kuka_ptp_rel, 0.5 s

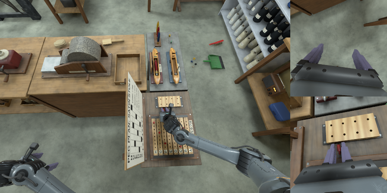R joints 5 33 -60 92 28 -48 -131, 435 -194 11, 64 -8 -77, -13 -99 0, 20. L joints -5 -5 46 110 30 -103 66, 267 504 124, 10 -5 -99, -63 -78 -3, 94. Torso joints 592. Base. Head -12 68. Camera 216 -12 888, 37 -8 -93, -21 -98 0

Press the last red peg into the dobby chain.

R: PTP_REL {A1 0.04, A2 -0.20, A3 -0.06, A4 -0.58, A5 -0.09, A6 0.42, A7 0.18}
R: GRIP(0.3)
